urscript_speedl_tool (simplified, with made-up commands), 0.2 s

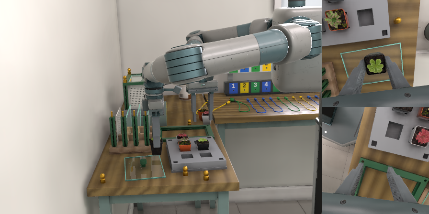R 158 480 1630, 0 100 -1, -99 0 -15, 60. L -41 481 1355, -1 100 -1, 8 0 -100, 48. Base. Camera 586, -1 25 97, 100 5 0

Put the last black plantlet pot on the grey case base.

right: speedl(in_tool([-0.229, -0.062, 0.006, 0.00, 0.00, -0.10]), a=5)
right: rq_move(136)
left: speedl(in_tool([0.222, -0.022, -0.008, 0.01, 0.00, 0.05]), a=5)
left: rq_move(162)
set_base([0.000, 0.000, 0.00])
